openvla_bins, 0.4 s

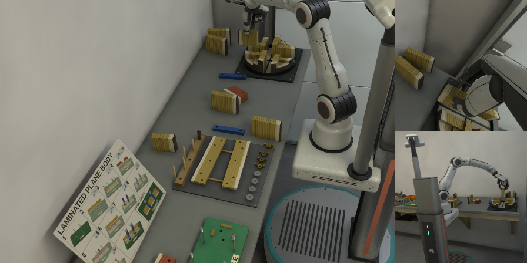R 254 -509 2166, -4 70 71, 33 -66 67, 21, tips 22 46 176, 34 88 178, 9 88 178, -14 60 79, -31 60 72. Base. Camera 2164, -9 -73 -68

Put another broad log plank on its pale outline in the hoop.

157 127 134 129 126 126 11 128 128 128 128 128 128 128 128 128 128 128 128 128 128 128 128 128 128
